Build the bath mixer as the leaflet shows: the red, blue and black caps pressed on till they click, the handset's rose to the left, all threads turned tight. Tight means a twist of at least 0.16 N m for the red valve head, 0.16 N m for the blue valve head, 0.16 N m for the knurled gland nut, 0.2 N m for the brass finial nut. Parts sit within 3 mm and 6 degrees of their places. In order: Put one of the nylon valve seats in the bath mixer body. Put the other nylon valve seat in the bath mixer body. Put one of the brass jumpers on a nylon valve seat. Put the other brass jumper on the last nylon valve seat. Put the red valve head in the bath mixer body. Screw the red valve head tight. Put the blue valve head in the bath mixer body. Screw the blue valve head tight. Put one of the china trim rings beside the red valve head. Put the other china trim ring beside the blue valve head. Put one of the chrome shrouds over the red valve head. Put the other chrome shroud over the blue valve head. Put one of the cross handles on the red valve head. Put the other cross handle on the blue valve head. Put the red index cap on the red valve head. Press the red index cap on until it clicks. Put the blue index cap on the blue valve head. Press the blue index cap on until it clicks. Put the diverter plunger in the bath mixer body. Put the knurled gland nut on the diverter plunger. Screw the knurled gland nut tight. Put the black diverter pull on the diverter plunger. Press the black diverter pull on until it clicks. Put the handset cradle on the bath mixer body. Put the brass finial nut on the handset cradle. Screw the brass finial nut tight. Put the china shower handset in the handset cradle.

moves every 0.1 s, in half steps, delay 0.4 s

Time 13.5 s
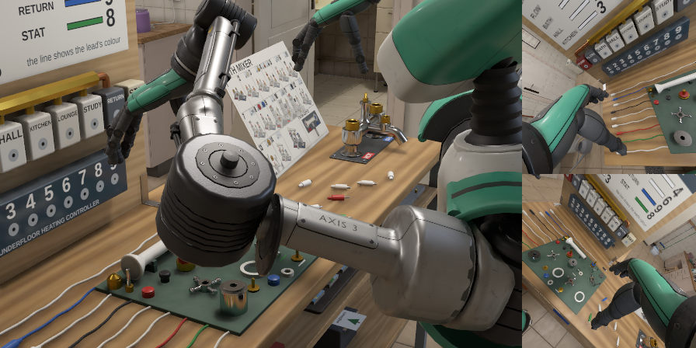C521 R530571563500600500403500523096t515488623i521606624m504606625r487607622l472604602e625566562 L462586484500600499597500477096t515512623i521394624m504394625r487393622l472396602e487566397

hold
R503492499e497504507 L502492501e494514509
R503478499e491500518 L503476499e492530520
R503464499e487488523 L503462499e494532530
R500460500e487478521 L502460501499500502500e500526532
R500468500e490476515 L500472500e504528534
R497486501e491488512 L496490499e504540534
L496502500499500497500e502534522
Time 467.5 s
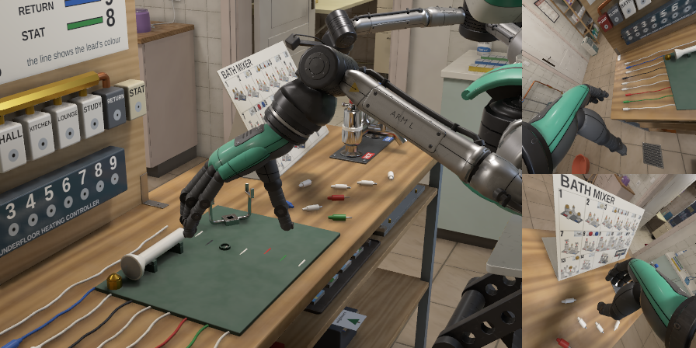C521 R526614641500600500478500597046t515516624i521577625m504577625r488578621l473580609e614562640 L491596450500600500600500498096t515512623i521394624m504394625r487393622l472396602e580579402

R431498414499492502500
R430498416499492502500e431500442
R432500417499492502500e430498433
R433504415501492503500
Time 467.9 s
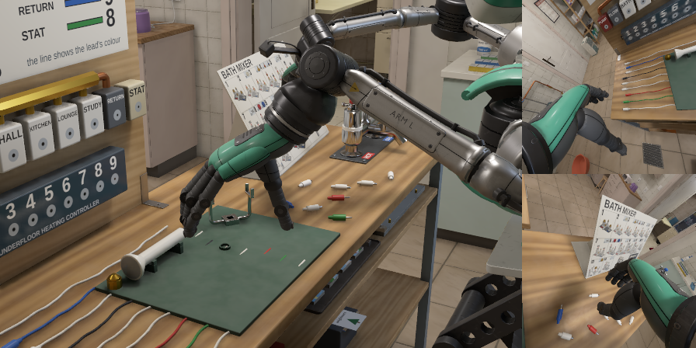C521 R512613626501600500473500596046t515516624i521577625m504577625r488578621l473580609e597560630 L491596450500600500600500498096t515512623i521394624m504394625r487393622l472396602e580579402

R434510418502492501500
R440526424500494500500
R448544436499494502500
R459562451
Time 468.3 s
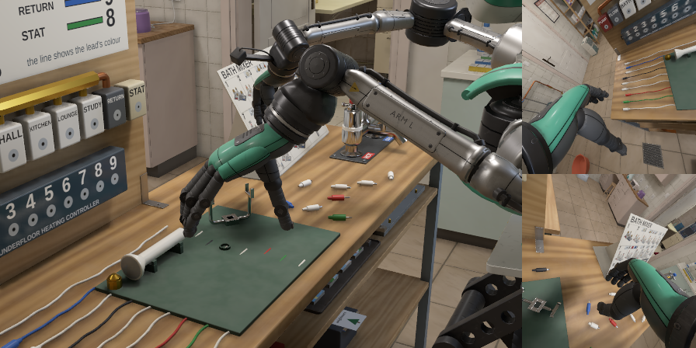C521 R497613607500600499467501594046t515516624i521577625m504577625r488578621l473580609e582561616 L491596450500600500600500498096t515512623i521394624m504394625r487393622l472396602e580578402

R474574468
R485570483499498502500
R494558493e495542496
R499536497e499534502
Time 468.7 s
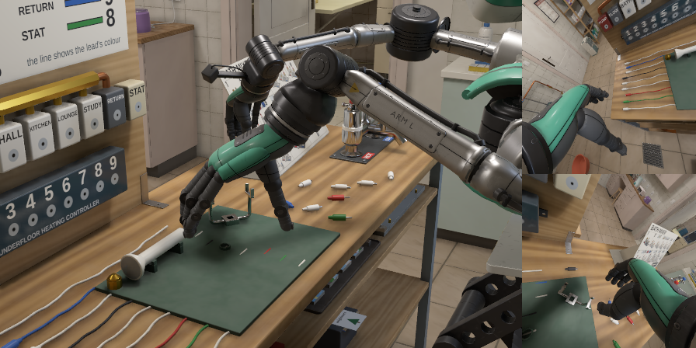C521 R485621592501600499463501593046t515516624i521577625m504577625r488578621l473580609e571568602 L491596449500600500600500498096t515512623i521394624m504394625r487393622l472396602e580578402

R502516501
hold
hold
hold
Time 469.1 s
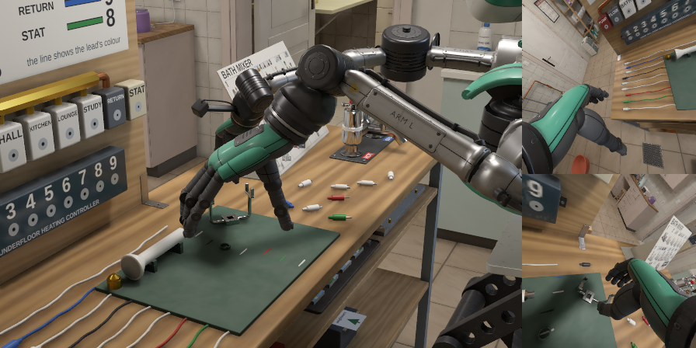C521 R482635588500600499462501592046t515516624i521577625m504577625r488578621l473580609e569577599 L491596450500600500600500498096t515512623i521394624m504394625r487393622l472396602e580579402

hold
R496512505502500501500
R493526508e500530496
R493538506e499544493
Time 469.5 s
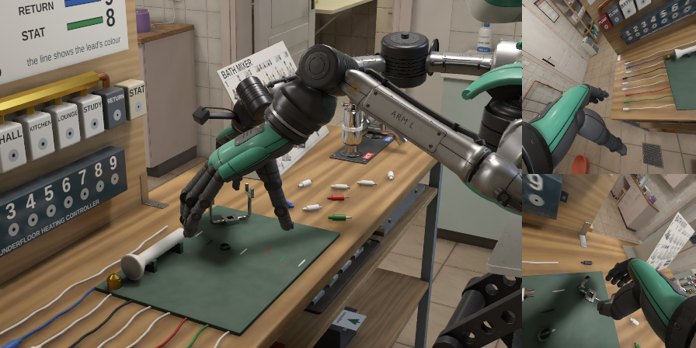C521 R482636588500600499462501593046t515516624i521577625m504577625r488578621l473580609e570577599 L491596449500600500600500498096t515512623i521394624m504394625r487393622l472396602e580578402

R496546505e500544494
R499550502e501544492
R500552500e502544490
R500552500
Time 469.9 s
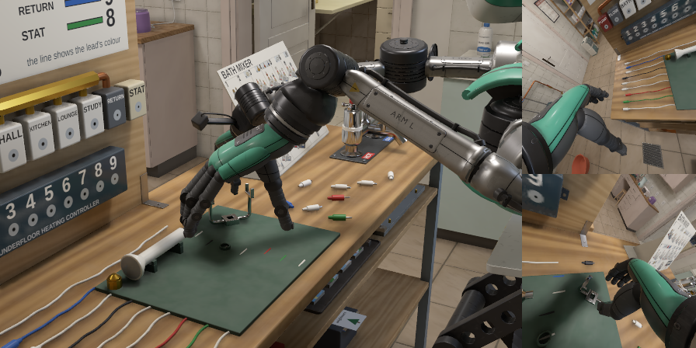C521 R481641589500600500462500593046t515516624i521577625m504577625r488578621l473580609e569582598 L491596450500600500600500498096t515512623i521394624m504394625r487393622l472396602e580578402

R501550498
R500536500
R502524501
R502512501
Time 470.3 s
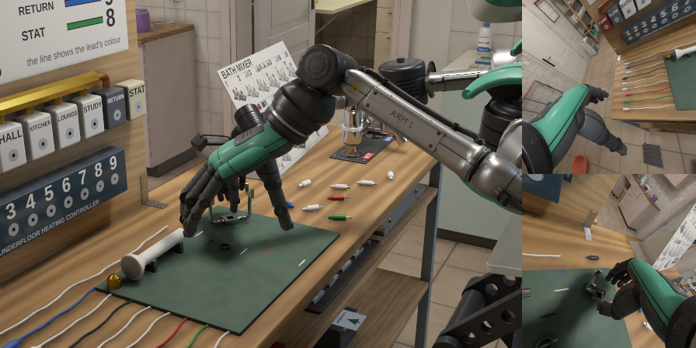C521 R481652590500600500462500593046t515516624i521577625m504577625r488578621l473580609e570591596 L491596450500600500600500498096t515512623i521394624m504394625r487393622l472396602e580578402

hold
R500500500
hold
Rt500503500i500497500m500498500r500497500l500499500
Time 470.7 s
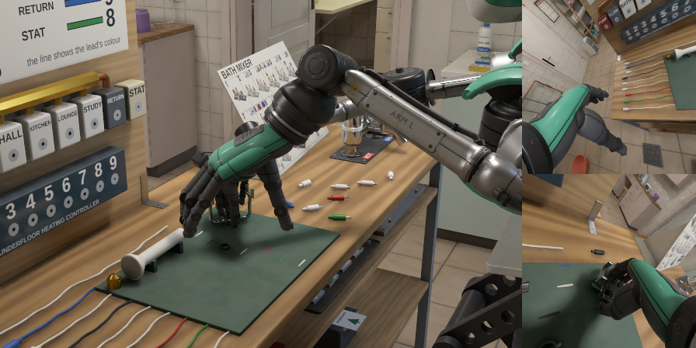C521 R481658590500600500462500593046t515516624i521577625m504577625r488578621l473580609e570594595 L491596450500600500600500498096t515512623i521394624m504394625r487393622l472396602e580578402

Rt500509500i500492500m500492500r500492500l500493500
Rt500502500i500498500m500498500r500495500l500494500
Rt501507499i500498500m500499500r500495500l500494500
Rt501512498i500495499m500498499r500496500l500495500
Rt501518496i500491498m500495499
hold
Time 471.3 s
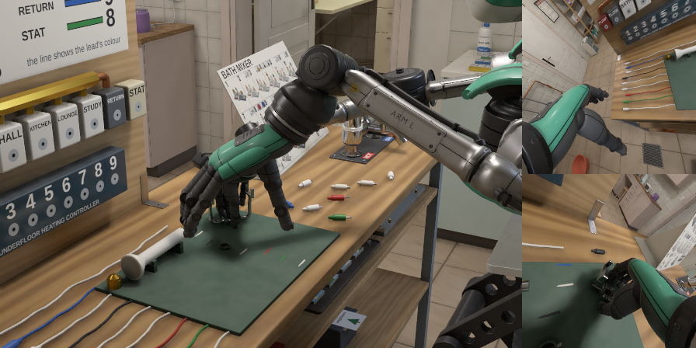C521 R481658590500600500462500593036t515521624i521572625m504572625r488572621l472574609e570594595 L491596449500600500600500498096t515512623i521394624m504394625r487393622l472396602e580578402

Rt501512497i500491498m500496499r500498500l500498500
R500496500
R500484500m500496499r500498500
R500468500t501512497r500498500l500498500
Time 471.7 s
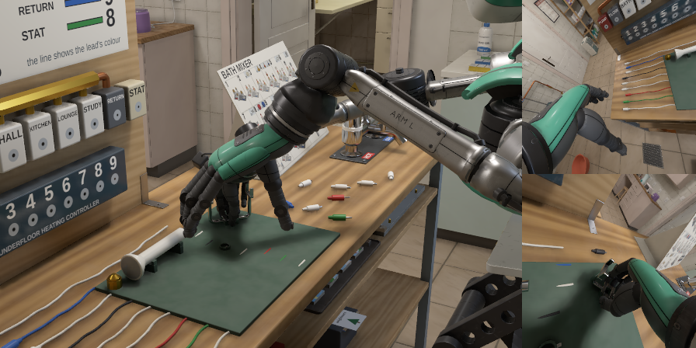C521 R481658590500600500462500593026t516529623i521570625m504570624r488568621l472570609e570594595 L491596450500600500600500498096t515512623i521394624m504394625r487393622l472396602e580578402

R500444500t501513497i499491499m500496500
R500422500
R502410501i500490498m500495499r499499500l500498500
R503406503t501515496i500489497m500494499r499498500e499452514
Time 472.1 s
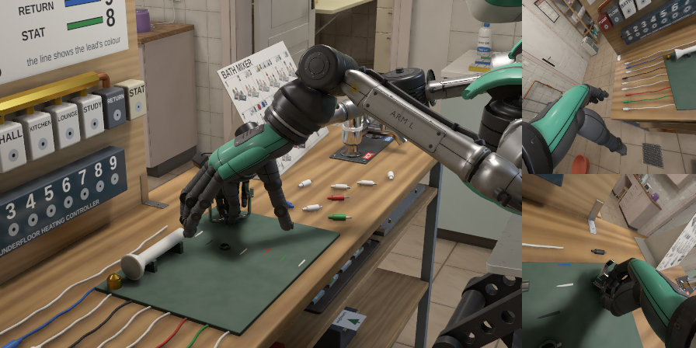C521 R481655590500600500462500593025t516529623i521569625m504569624r488565621l472568610e570593595 L491596450500600500600500498096t515512623i521394624m504394625r487393622l472396602e580578402

R506406511501498498500e504450521
R513408520501496498500l501498500e510454530
R525416536501494498500e522462548
R529426542500494500500e529466552
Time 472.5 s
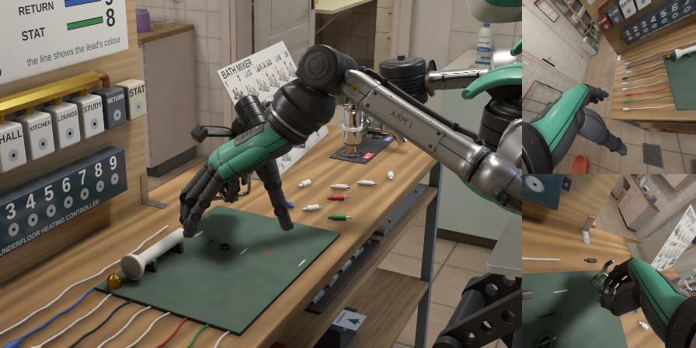C521 R481639590499600500462500593025t516529624i521569625m504569625r487564621l472566610e570584599 L491596450500600500600500498096t515512623i521394624m504394625r487393622l472396602e580578402

R526446538498494499500
R517460526t500514496i500491498m501496498l500501500
R510480513
hold
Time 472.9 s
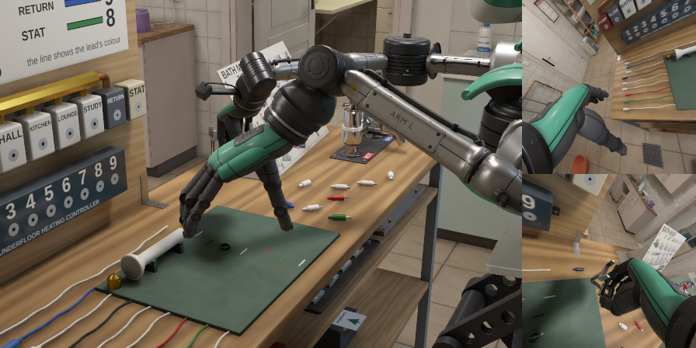C521 R485619596500600501459499591025t516528624i521568625m504568626r487563621l473564610e574576608 L491596450500600500600500498096t515512623i521394624m504394625r487393622l472396602e580579402

hold
Rt501515496i499490498m500495499l500499500
hold
hold
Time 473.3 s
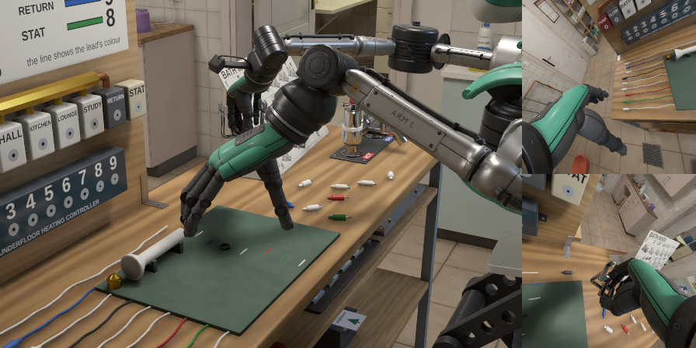C521 R488614600500600500457500590025t515528624i521568625m504569625r487563621l473564610e576574612 L491596450500600500600500498096t515512623i521394624m504394625r487393622l472396602e580578402

R512498518500496500500t501514496i500491498m500495498
R526498538500492500500t501513497l500501500
R544498563500490500500t501512497i500492498m500496498
R556500581500486500500t500511497e570502578
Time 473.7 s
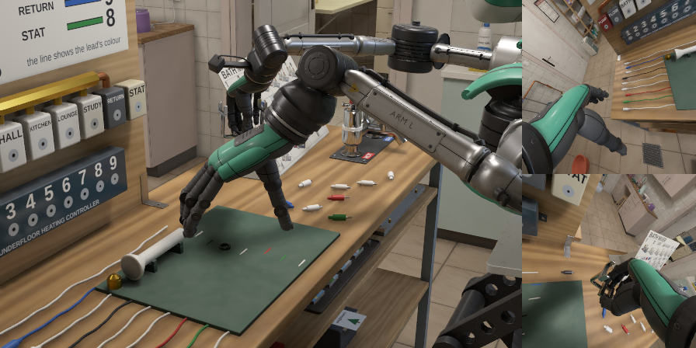C521 R488614600500600500457500590025t515528624i521568626m504568626r487563621l473564610e576574612 L491596450500600500600500498096t515512623i521394624m504394625r487393622l472396602e580578402

R563500590500484500500i499493498e581502578
R564498592500484500500l500499500e587504569
R564496592498484499500t501513497m500496499e590504562
R565500591499484497500t501514496i500492498e593506552
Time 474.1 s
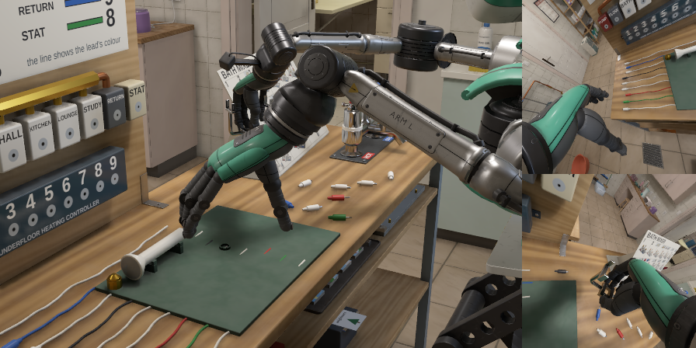C521 R494614610500600500451500587025t516528624i521568626m504568625r487563621l473565610e587574625 L491596449500600500600500498096t515512623i521394624m504394625r487393622l472396602e580579402

R564500592501484498500t501515496i500491498e591508543
R564494594500484500500t501514496e592502534
R566500593498484499500e590506527
R564496592500484500500e589504520
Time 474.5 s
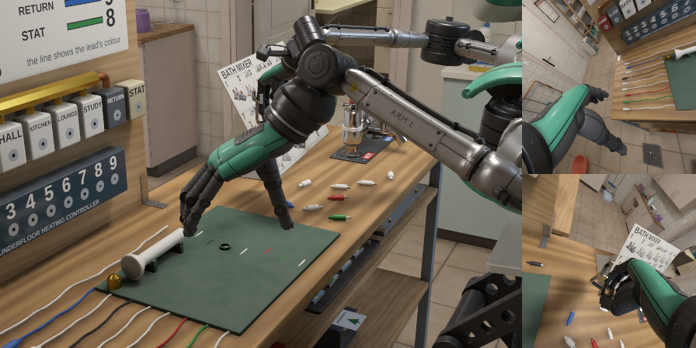C521 R508614630500600500441500581025t515528624i521568625m504568625r487563621l473564610e606576638 L491596450500600500600500498096t515512623i521394624m504394625r487393622l472396602e580579402

R564500592500484500500e583504514
R564500592500484500500e574504508
R564498592500484500500e568502503
R564498592500484500500
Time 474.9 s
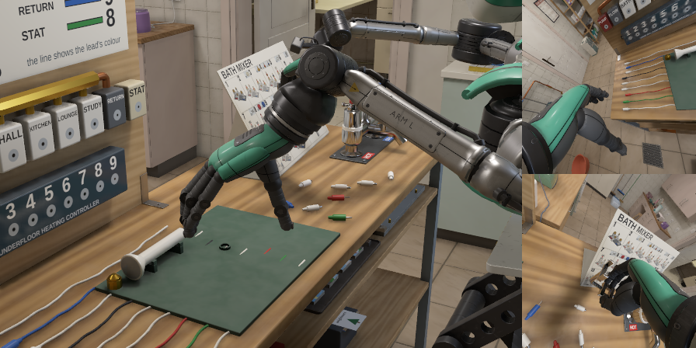C521 R522613650500600500431500573025t515528624i521568625m504568625r487563621l473564610e625577645 L491596450500600500600500498096t515512623i521394624m504394625r487393622l472396602e580578402

R564498592500484500500
R564498592500484500500
R564498592500484500500
R564498592500484500500
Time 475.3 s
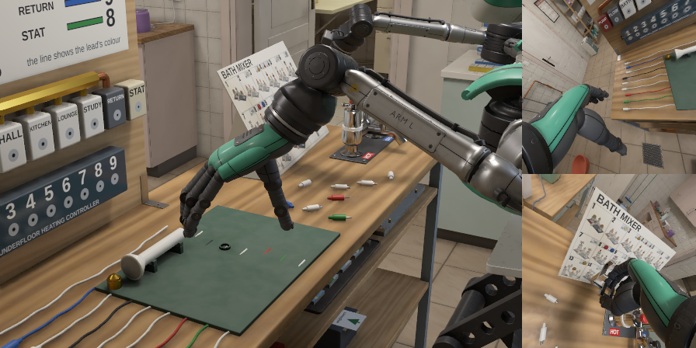C521 R538614672500600500422500563025t515528624i521568625m504568625r487563621l473564610e641577645 L491596450500600500600500498096t515512623i521394624m504394625r487393622l472396602e580578402

R565498591501484498500
R565498591501484498500
R563498590500484500500t502513497i500492498l500501500
R557500583502486501500
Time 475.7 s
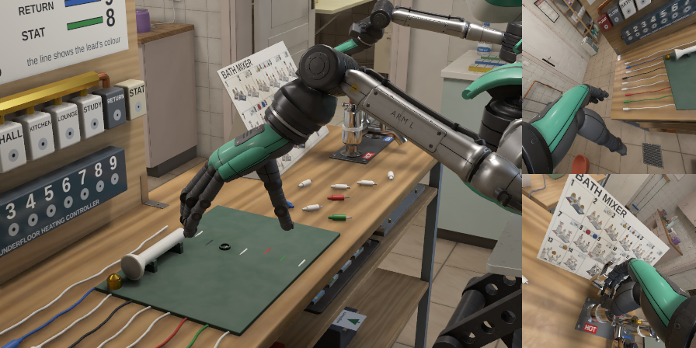C521 R550613690500600500416500554025t515528624i521568625m504568625r487563621l473564610e648578645 L491596450500600500600500498096t515512623i521394624m504394625r487393622l472396602e580578402

R543508560502488501500e481496503
R528512539501492498500
R514506519
Rt500511497l500499500
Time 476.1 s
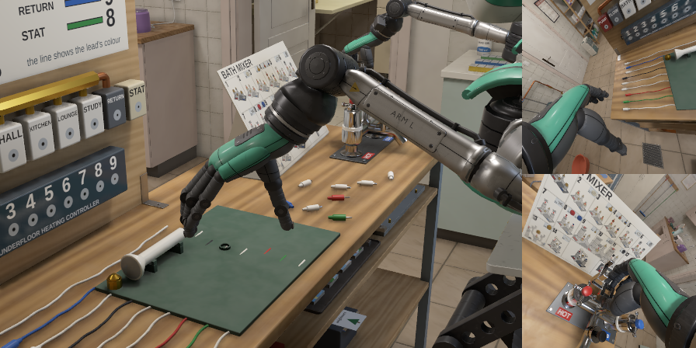C521 R564613710500600500410500544025t516528624i521568625m504568625r487563621l473564610e646578645 L491596450500600500600500498096t515512623i521394624m504394625r487393622l472396602e580578402

R500498500502500501500
hold
hold
hold
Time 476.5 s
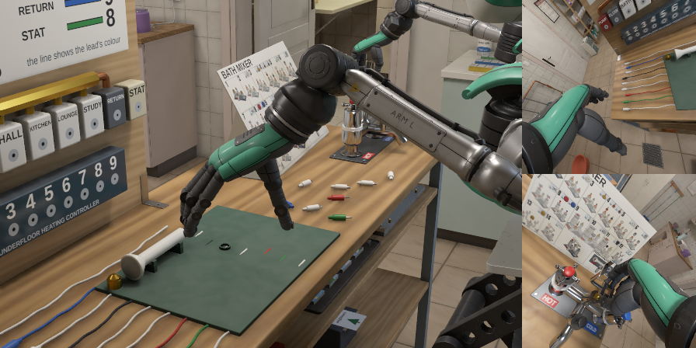C521 R569615717500600500408500539025t516528624i521569625m504568625r487563621l472565610e644578645 L491596450500600500600500498096t515512623i521394624m504394625r487393622l472396602e580578402

R503510499
R503520497498502499500
R503522497
R501518498
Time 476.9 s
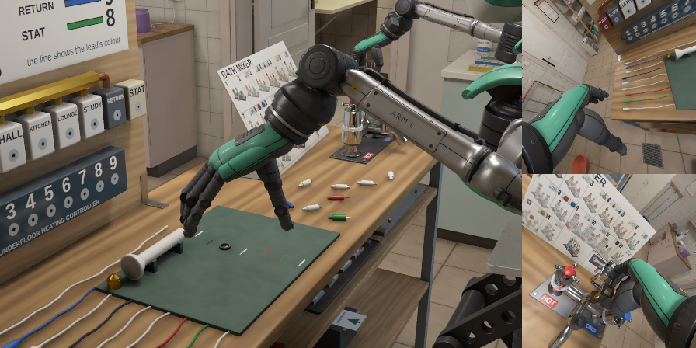C521 R569616717500600501408499539025t516528624i521568625m504568625r487563621l472564610e644578645 L491596450500600500600500498096t515512623i521394624m504394625r487393622l472396602e580578402

R500514500
R500514500
R501520498
R501524498
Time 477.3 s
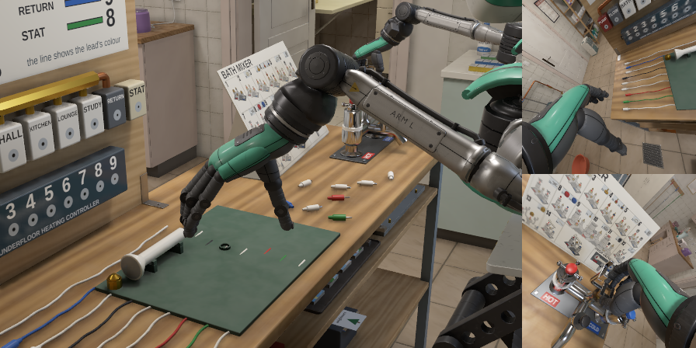C521 R570620717500600500408500540025t516528624i521568625m504568625r487563621l472564610e645579645 L491596450500600500600500498096t515512623i521394624m504394625r487393622l472396602e580578402

R500520500
R500516500
R500508500
hold
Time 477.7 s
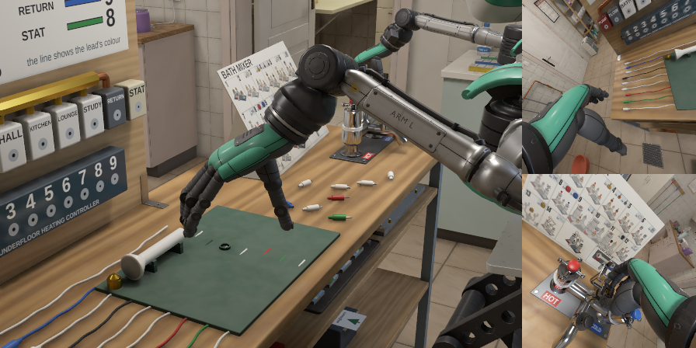C521 R570624716500600500408500540025t516528624i521568625m504568625r487563621l472564610e646580645 L491596450500600500600500498096t515512623i521394624m504394625r487393622l472396602e580578402

hold
Rt501506498i500496499m500498499
Rt501500500i500499500m500499500
Rt500499500i500501500m500501500r500501500l500501500
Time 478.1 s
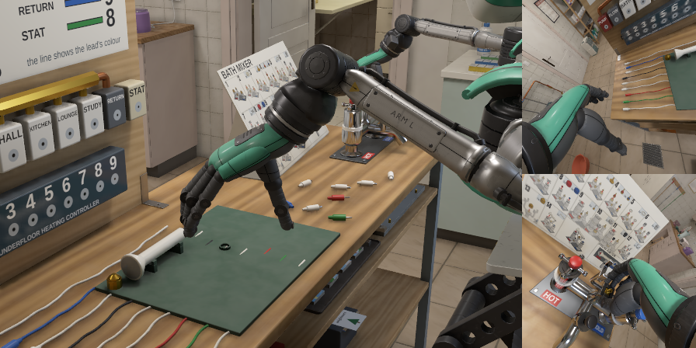C521 R570627717500600500408500540026t515527624i521568625m504568625r487563621l472564610e646581645 L491596450500600500600500498096t515512623i521394624m504394625r487393622l472396602e580578402

Rt500499500i500502500m500502500r500502500l500502500
Rt500499500i500503500m500503500r500503500l500503500
Rt500498500i500503500m500503500r500504500l500504500
R500500500t500492500i500506500m500506500r500511500l500510500
Rt500493500i500504500m500504500r500510500l500511500
Rm500503500
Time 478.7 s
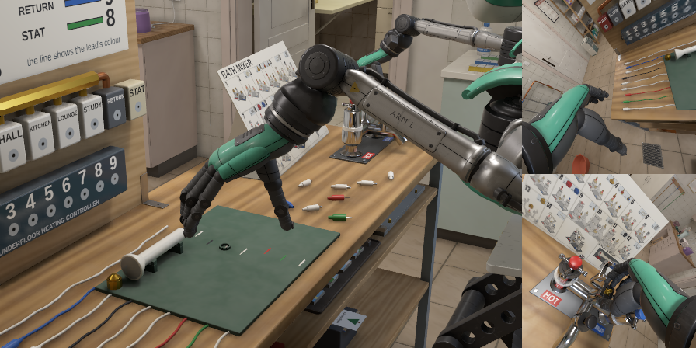C521 R570626717500600500408500540031t516525624i521571625m504571625r487565621l472566610e646581645 L491596450500600500600500498096t515512623i521394624m504394625r487393622l472396602e580578402

hold
R500494500
R500482500
R500464500
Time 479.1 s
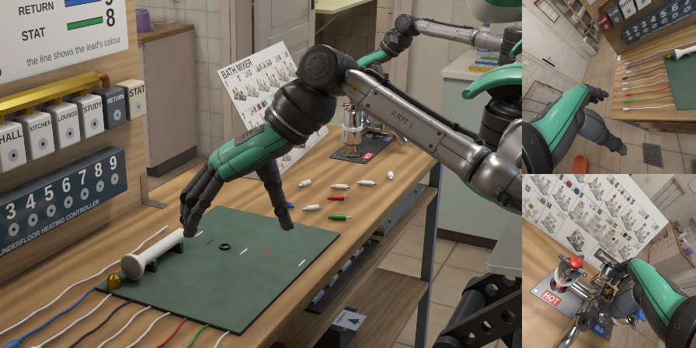C521 R570626717500600500408500540042t515518624i521576626m504575625r487575621l472577610e646581645 L491596450500600500600500498096t515512623i521394624m504394625r487393622l472396602e580578402

R500444500
R500428500
R500418500
R498424499
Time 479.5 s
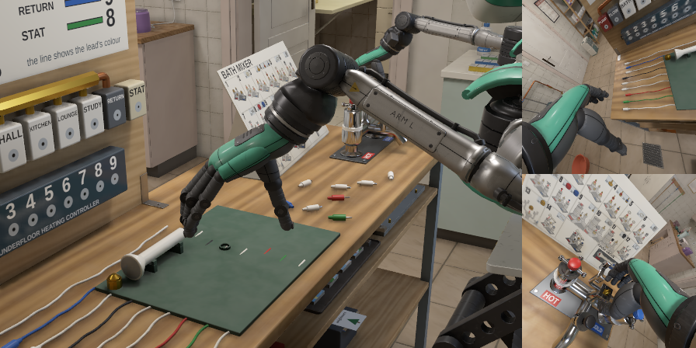C521 R570623717500600500408500540043t515518624i521576626m504576625r487576621l472578610e645580645 L491596450500600500600500498096t515512623i521394624m504394625r487393622l472396602e580578402

R498442499
R500464500
hold
hold
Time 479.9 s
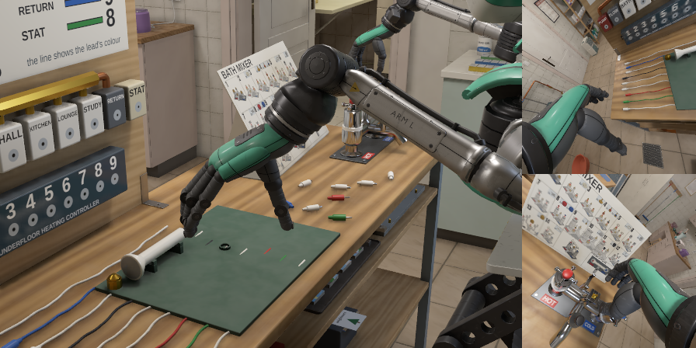C521 R570605717500600500408500540043t515518624i521576626m504576625r487576621l472578610e643576645 L491596450500600500600500498096t515512623i521394624m504394625r487393622l472396602e580578402

hold
hold
R500498500
B502507500
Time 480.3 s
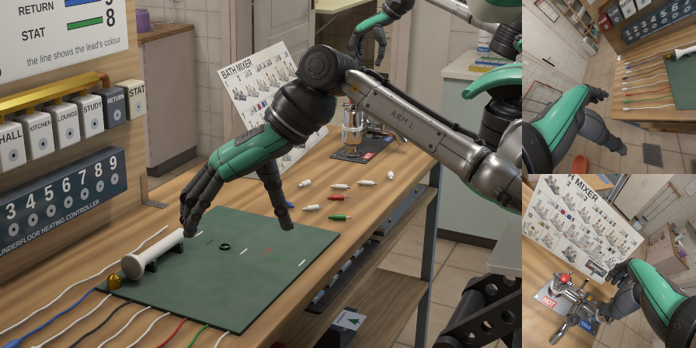C521 R570602717500600500408500540043t515518624i521576626m504576625r487576621l472578610e641575645 L491596450500600500600500498096t515512623i521394624m504394625r487393622l472396602e580578402

B505519500
B509533500
R489494489501500498500 B512544500
R489494489 B514553500
B514557500
B515558500
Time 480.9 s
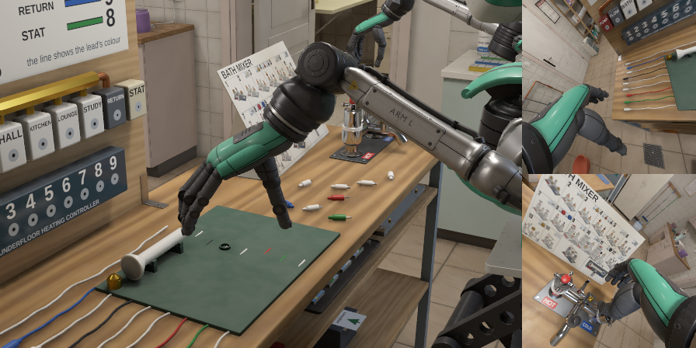C521 R567603714500600499408500540043t515518624i521576626m504576625r487576621l472578610e636575640 L488595447499600499600501498096t515512623i521394624m504394625r487393622l472396602e575578397

B514555500
B513549501
B510539501
B507527500
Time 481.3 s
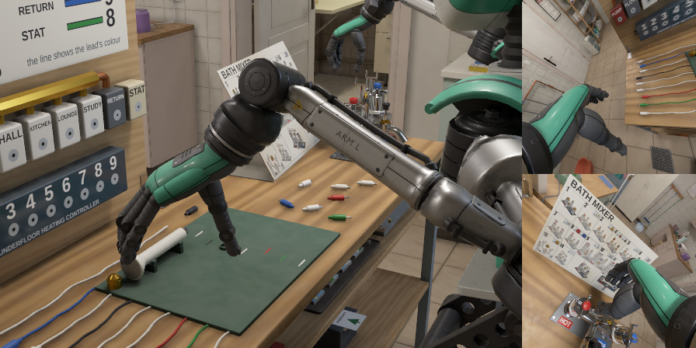C521 R549602695501600500408501540043t515518624i521576626m504576625r487576621l472578610e618575622 L470596428500600500600500498096t515512623i521394624m504394625r487393622l472396602e558578379

B503513500
hold
hold
hold
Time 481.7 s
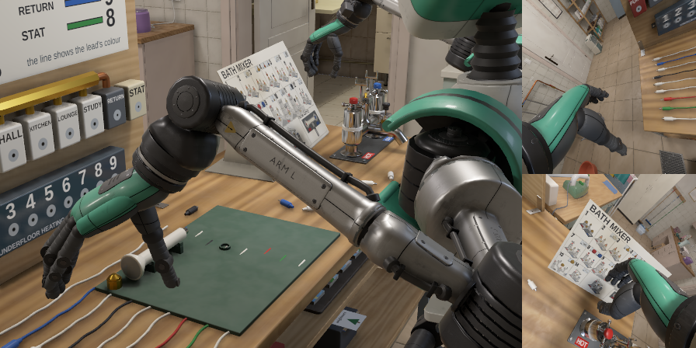C521 R534602680501600500408501540043t516518624i521576626m504576625r487576621l472578610e606575609 L456597413500600500600500499096t515512623i521394624m504394625r487393622l472396602e546578366

hold
hold
hold
hold
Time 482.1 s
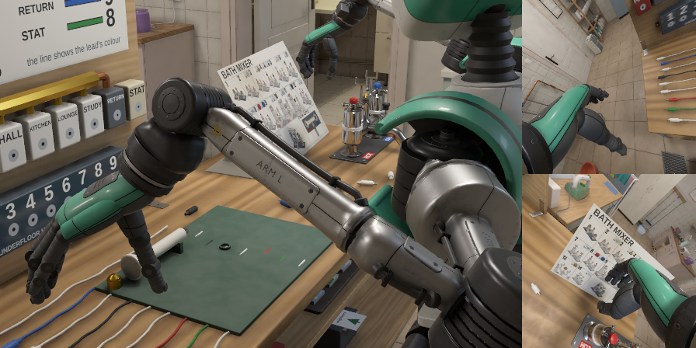C521 R535602680500600499408500540043t516518624i521576626m504576625r487576621l472578610e605575609 L456595413500600500600500498096t515512623i521394624m504394625r487393622l472396602e545578365

hold
hold
hold
Rt499498500i500503500m500501500
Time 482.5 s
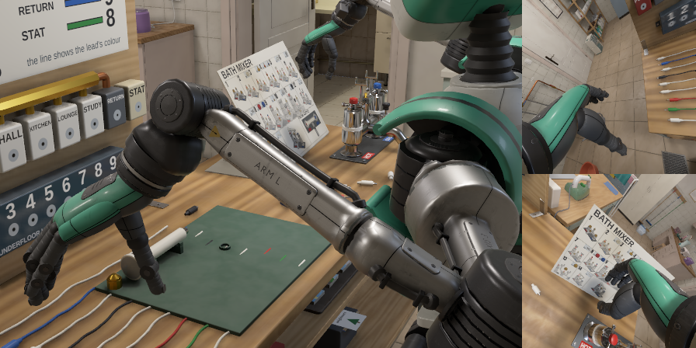C521 R534602679500600500408501540043t516518624i521576626m504576625r487576621l472578610e605575608 L455596412500600500600500499096t515512623i521394624m504394625r487393622l472396602e545578365

Rt499490501i501512501m501507501r501490496l501497499
Rt499480501i501519501m501518501r502473482l504479493
Rt500475499i502524499m502525500r502468462l506465477
Rt501481497i502515498m502522499r502478453l505468458
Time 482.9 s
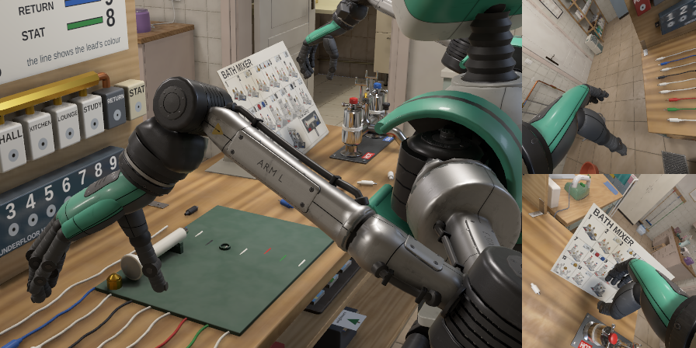C521 R534602680500600500408500540043t515518624i521576626m504576625r487576621l472578610e605575609 L456596412500600500600500499096t515512623i521394624m504394625r487393622l472396602e545578365

Ri501509498r501493469l502484463
Rt500496499r501499488
Rr500500498
Rr500500498l501500498
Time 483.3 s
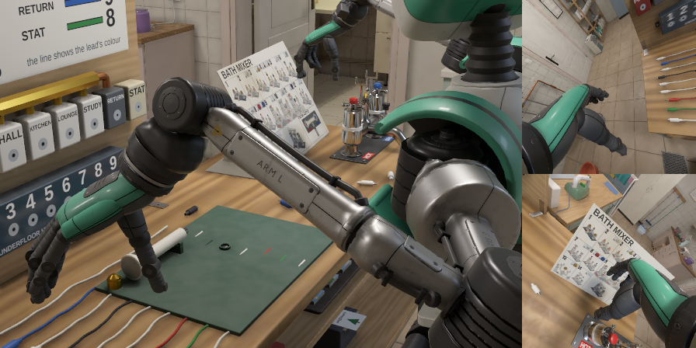C521 R534602680500600500408500540096t515492624i523603625m506602626r489541582l478541584e605575609 L456596412500600500600500499096t515512623i521394624m504394625r487393622l472396602e545578365

Rt500506502i500498501m500498500r500500497l501501496
R491500486t500512502i500492501m500493500r500500497
R479500466502498501500t500511501i500489501m500488500l500501498
R465500443t500511500i500488500m500488500
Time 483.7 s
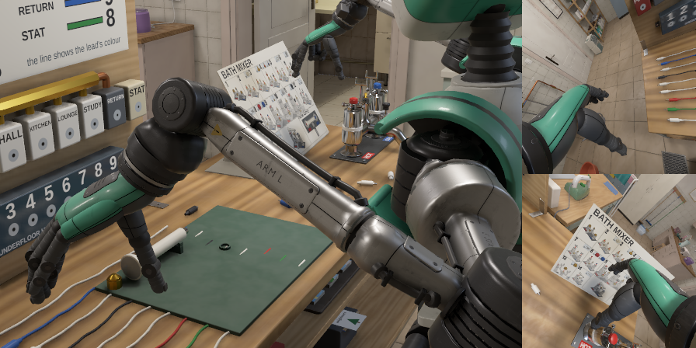C521 R534602680500600500408500540096t515488623i524605624m506606625r490540569l479538563e605575609 L456596412500600500600500499096t515512623i521394624m504394625r487393622l472396602e545578365

R451498424502496501500t500509500i500490500m500488500
R443498411504496501500t500510500i500490500m500488500
R440500407504496501500t500511500i500489500m500488500
R441500405502494501500t500509500i500489500m500488500
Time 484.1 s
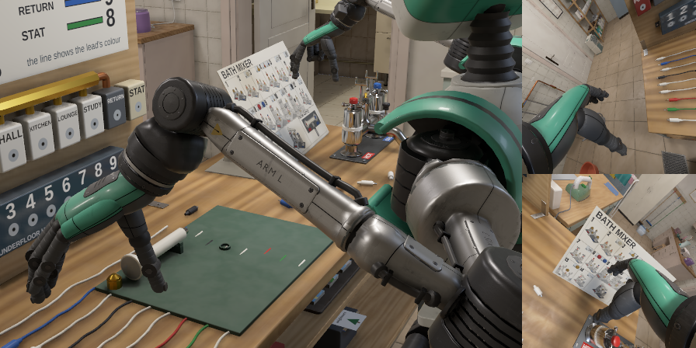C521 R529602673500600501408500539078t515501625i523593626m506595625r490540566l479539560e609576608 L456596412500600500600500499096t515512623i521394624m504394625r487393622l472396602e545578365

R439500405502494501500t500509500i500496500m500495500
R438500406502496501500t500502500i500495500m500495500e487496501
R438500406504496501500t500502500e478496502
R441498405504494501500t500504499i500495499m500496499l500500499e473496502
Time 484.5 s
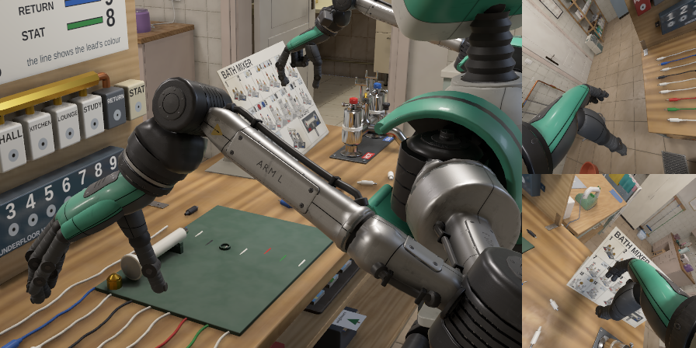C521 R517602653500600504407498536050t515514625i523579626m506579626r490540566l479539560e612577608 L456596412500600500600500499096t515512623i521394624m504394625r487393622l472396602e545578365

R441500405502494501500t500501500i500499500m500499500l500500499
R441500405502496501500t500501500l501500500
R439500405504496501500l500500501
R439500405504496501500
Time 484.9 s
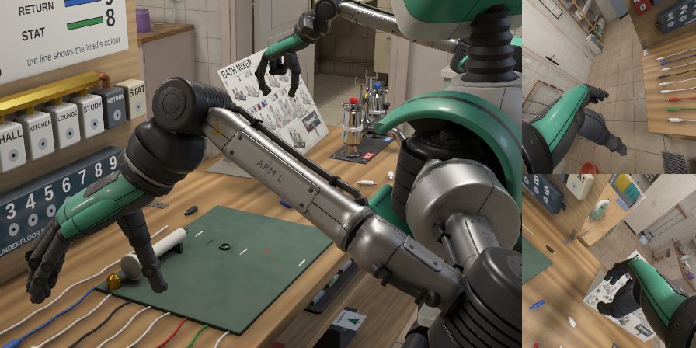C521 R504602633499600506405497533041t515518625i523574625m506574625r490540566l479539560e607576608 L456596412500600500600500499096t515512623i521394624m504394625r487393622l472396602e545578365

R441498405502494501500
R441500405502494501500e433494490
R440500407504496501500e434486487
R440498407504496501500e426492481
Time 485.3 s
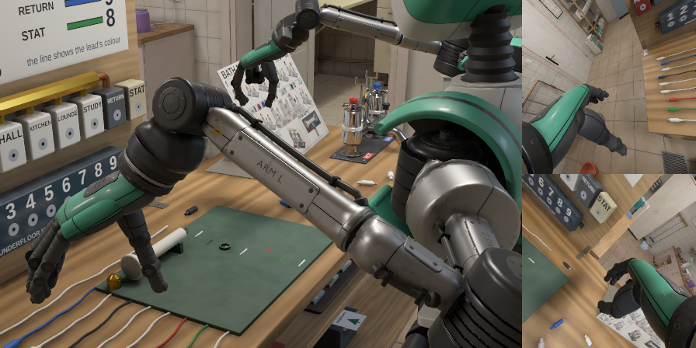C521 R492602615498600508405496530040t515519625i523574626m506574625r490540566l479539560e596577608 L456596412500600500600500499096t515512623i521394624m504394625r487393622l472396602e545578365

R441498405504494501500e423494476
R439502405504494501500e423496471
R439498405504496501500e425494466
R441500405504496501500e426494460
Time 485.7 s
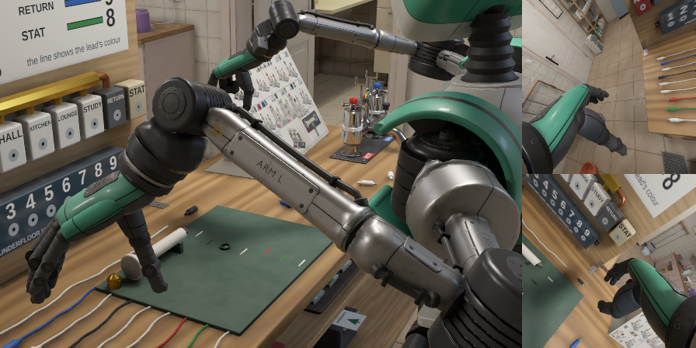C521 R477602592497599511404495526040t515519625i523574626m506574625r490540566l478539560e581575605 L456596412500600500600500499096t515512623i521394624m504394625r487393622l472396602e545578365

R441498405503496503500e425488451
R441500405504496501500e427490445
R441500405504494501500e429492439
R441502405503494503500e432492434
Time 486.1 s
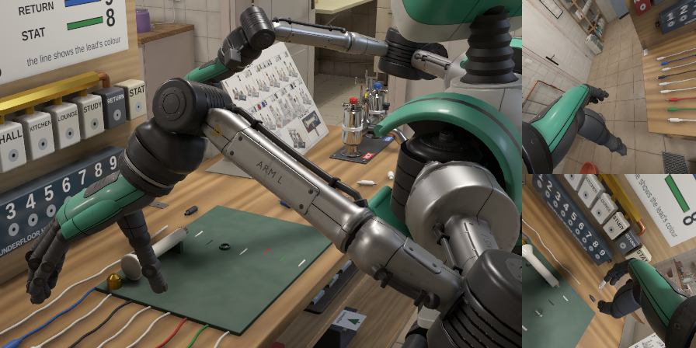C521 R466603574497599513403494523040t515519625i523574626m506574625r490540566l478539560e564573598 L456596412500600500600500499096t515512623i521394624m504394625r487393622l472396602e545579365

R440500407503494503500
R442504408503496503500
R444510409503496503500
R449528417503496503500
